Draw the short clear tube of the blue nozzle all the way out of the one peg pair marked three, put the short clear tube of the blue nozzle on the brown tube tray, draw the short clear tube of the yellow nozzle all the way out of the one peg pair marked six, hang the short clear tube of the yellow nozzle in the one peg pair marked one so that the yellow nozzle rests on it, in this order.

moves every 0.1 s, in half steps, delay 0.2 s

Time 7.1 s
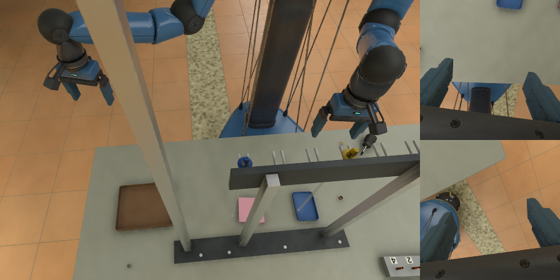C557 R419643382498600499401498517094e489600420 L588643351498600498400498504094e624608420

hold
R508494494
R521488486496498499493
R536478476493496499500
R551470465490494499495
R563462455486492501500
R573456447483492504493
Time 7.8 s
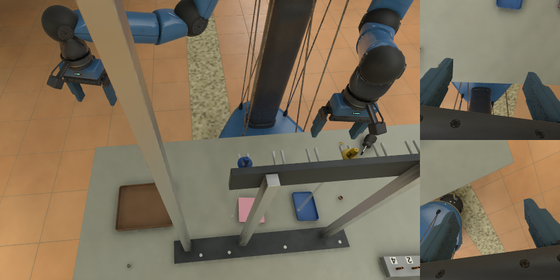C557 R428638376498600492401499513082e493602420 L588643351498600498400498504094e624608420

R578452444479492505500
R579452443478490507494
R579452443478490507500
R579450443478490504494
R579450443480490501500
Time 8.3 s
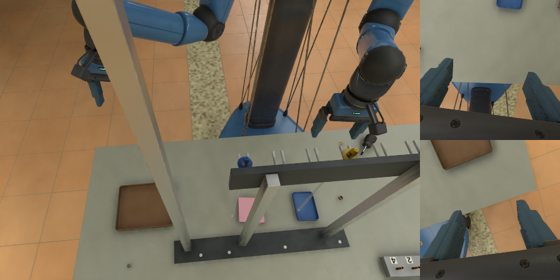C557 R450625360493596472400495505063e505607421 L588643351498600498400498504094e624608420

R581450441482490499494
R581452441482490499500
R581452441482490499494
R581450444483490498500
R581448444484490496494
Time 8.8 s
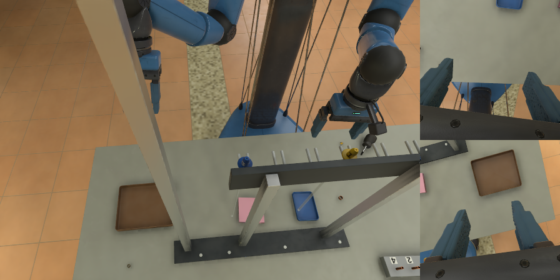C557 R470612345496590457400494498051e512609419 L588643351498600498400498504094e624608420

R581450444487490496500
R581452444487490496494
R581450444487490496500
R582450445489490498494
R582450445489490498500
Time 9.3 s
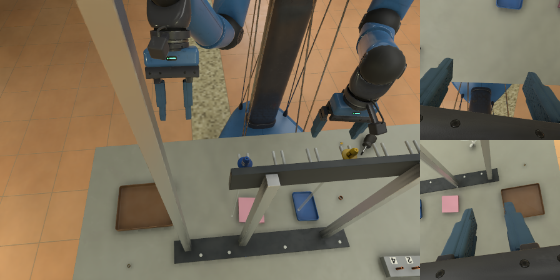C557 R494597328503584445401496488033e516607411 L588643351498600498400498504094e624608420

R582450445491490498495
R576454450493492499500
R566460457493492499500
R552468466493494499500
R537476474494496500500
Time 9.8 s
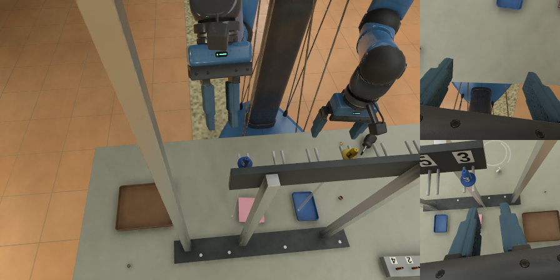C557 R515585314508579440402495480028e521602399 L588643351498600498400498504094e624608420

R522484485
R507492495499498499497
R500498500500500500497
R500500500500500500500
hold
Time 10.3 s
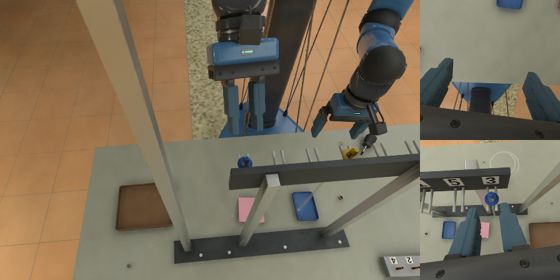C557 R518583312509578438402495479025e523600395 L588643351498600498400498504094e624608420

hold
hold
R500506492506500500500
R499516480513500498500
R500528470517498496500
R503538467518498498500
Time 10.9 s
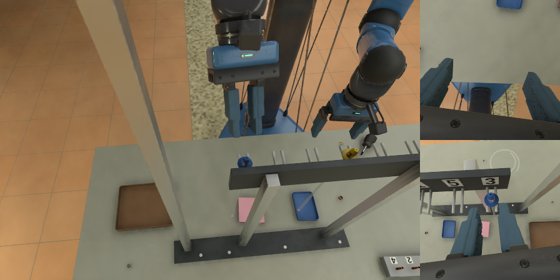C557 R519585309510582443402497479025e522599393 L588643351498600498400498504094e624608420

R503536476513498498500
R502526489
R499512499
L500498503
hold
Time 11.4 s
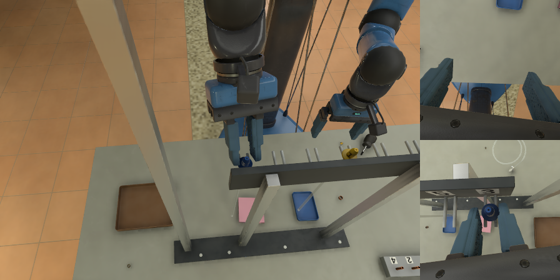C557 R519592304512586450403500477025e522597390 L588643351498600498400498504094e624608420

R500500500500500500475
hold
hold
hold
hold
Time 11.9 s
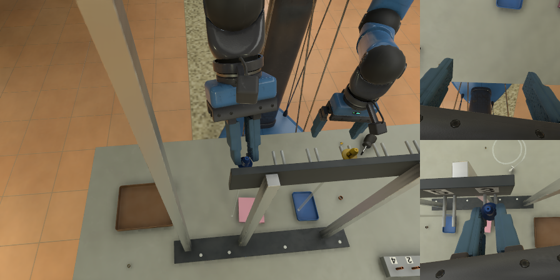C557 R519592304512586450403500477010e522597390 L588643351498600498400498504094e624608420

hold
hold
hold
hold
hold
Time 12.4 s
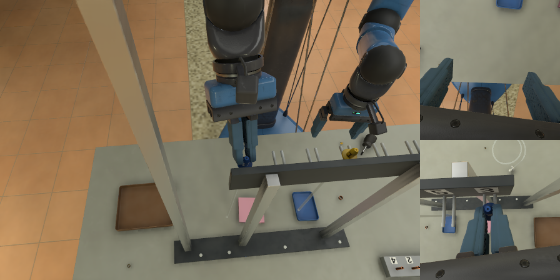C557 R519592304512586450403500477010e522597390 L588643351498600498400498504094e624608420

R500494503
R500492508499502501500
R498490514496502502500
R498490520494500500500
R497492527494500500500
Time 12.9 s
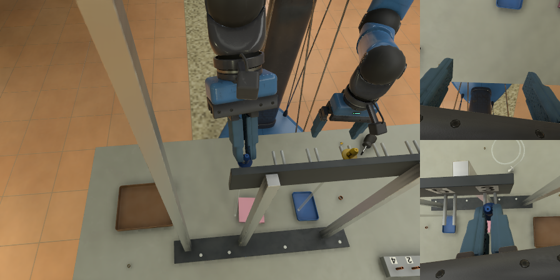C557 R519591306511585448402499478010e522598391 L588643351498600498400498504094e624608420

R495492536493500502500
R488496540493500505500
R479502543493500505500
R465510541496500507500
R452518538499498510500
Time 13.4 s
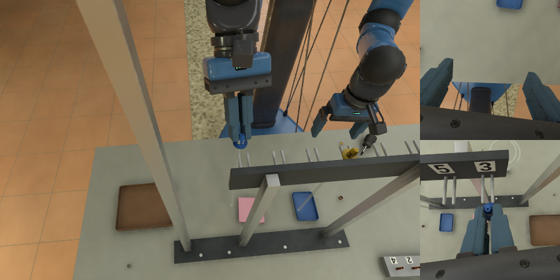C557 R516590315509582443402495478010e522603399 L588643351498600498400498504094e624608420

R438526533502496513500
R426532527505496515500
R416538521509496517500
R409540517511496518500
R409540514511496518500
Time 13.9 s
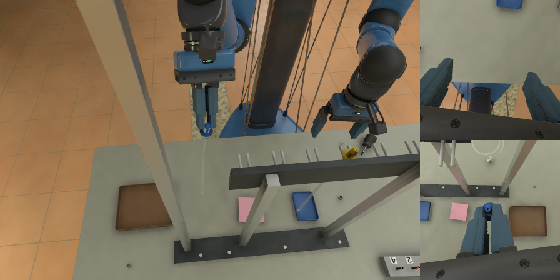C557 R498597324500584446405484475010e518606407 L588643351498600498400498504094e624608420

R408538511511494518500
R413534507511494518500
R421530506511496515500
R434526504509498514500
R448520504508498510500
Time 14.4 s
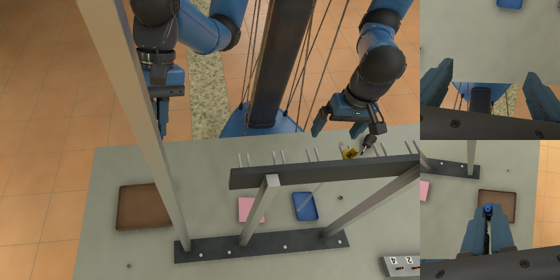C557 R472609327489589455410472467010e512605408 L588643351498600498400498504094e624608420

R463512502505498507500
R476506500503498506500
R489504501
hold
hold
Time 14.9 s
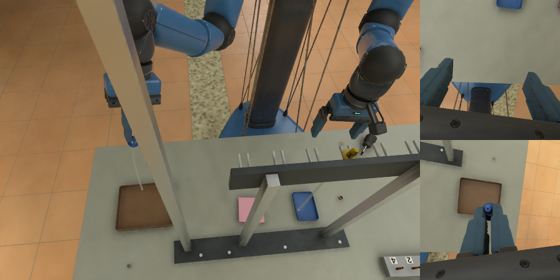C557 R464611327485590458412469464010e509604407 L588643351498600498400498504094e624608420

hold
R499502501
R492514503500494503500
R482528505502486507500
R473542508505478510500
R466554510505470513500
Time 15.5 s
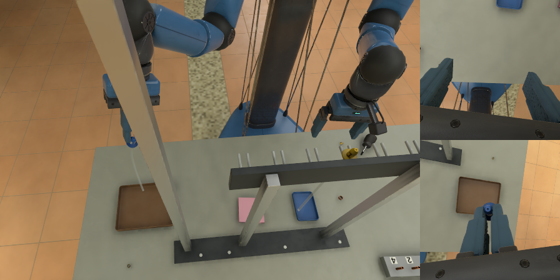C557 R463614327485590458414467461010e509604409 L588643351498600498400498504094e624608420

R461562510504462517500
R459566512505456521500
R461568513507452522500
R467570513505450524500
R478570512507448525500
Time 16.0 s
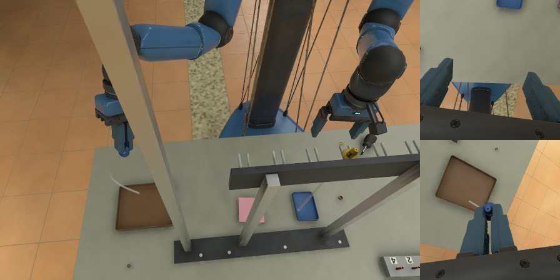C557 R453630330486590458438459433010e508606414 L588643351498600498400498504094e624608420

R489570512507448525500
R503568508507448525500
R519568506507448525500
R537570507505448524500
R551570506505448524500
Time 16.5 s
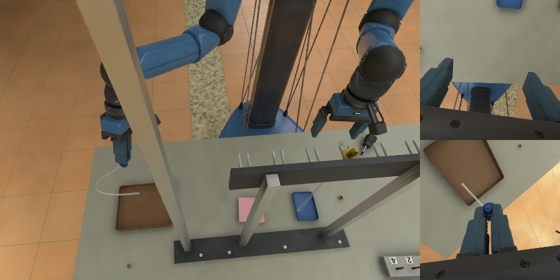C557 R449650333487589457488455411010e510608418 L588643351498600498400498504094e624608420

R561570504507448525500
R565568503507448525500
R561564501505448524500
R550558499504450522500
R536554503505454521500
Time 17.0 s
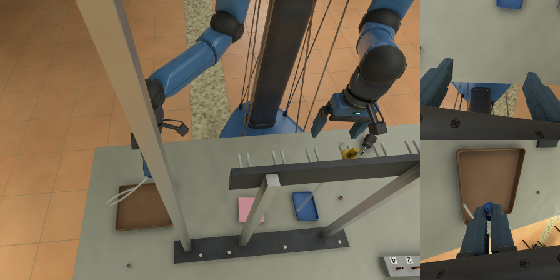C557 R465669334488589456542465417010e519611425 L588643351498600498400498504094e624608420

R522550509505454521500
R506544508505458521500
R493536502505462518500
R487528494502468515500
R487524491502474513500
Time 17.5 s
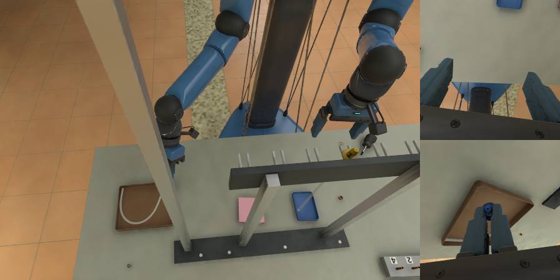C557 R471683335489589455579481442010e520612425 L588643351498600498400498504094e624608420

R490518488502480510500
R494510489502486507500
hold
hold
R500500500
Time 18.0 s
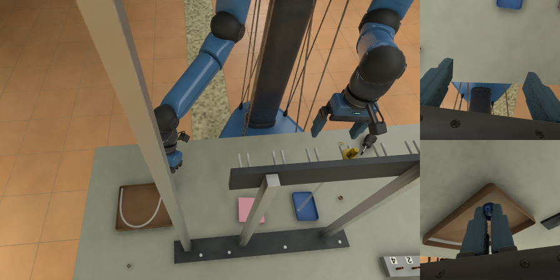C557 R468689332490589455591490459010e517610421 L588643351498600498400498504094e624608420

R500500500
R500500500500500500516
hold
hold
R500498500
hold
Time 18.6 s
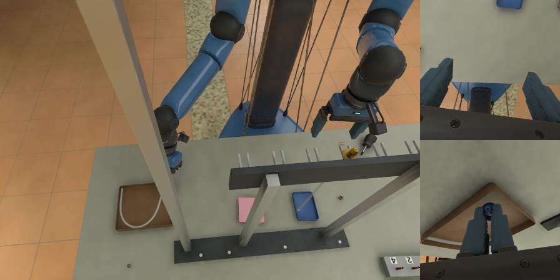C557 R468689332490589455591490459016e517610421 L588643351498600498400498504094e624608420

hold
hold
hold
R500490503 L496488496497500500497
R502476504 L488472489493500502488
R503458508 L476450481486500503500
